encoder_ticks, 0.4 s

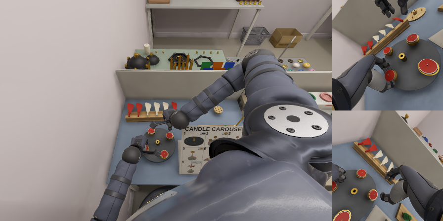R joints 67 57 -120 121 10 -70 118, 401 -263 919, -1 2 -100, 94 -35 -2, 44, tips 15 17 124, 24 76 126, 6 76 125, -10 40 66, -22 39 60. L joints 8 0 -51 82 -4 -52 19, 399 -103 818, -2 -1 -100, -81 58 1, 32, tips 16 -22 125, 24 -69 126, 6 -68 124, -10 -43 56, -22 -41 51. Torso joints 875. Base. Head -35 55. Camera 108 -42 1575, 46 -33 -82, -58 -81 0
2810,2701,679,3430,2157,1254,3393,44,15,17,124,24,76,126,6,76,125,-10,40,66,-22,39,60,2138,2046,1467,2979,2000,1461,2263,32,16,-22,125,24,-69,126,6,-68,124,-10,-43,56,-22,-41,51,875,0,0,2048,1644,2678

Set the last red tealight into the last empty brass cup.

2810,2702,679,3430,2158,1254,3393,44,15,17,124,24,77,126,6,76,125,-10,40,66,-21,39,60,2138,2047,1467,2976,2001,1460,2263,42,16,-17,125,24,-75,126,6,-75,125,-10,-42,57,-21,-41,51,875,0,0,2048,1646,2678
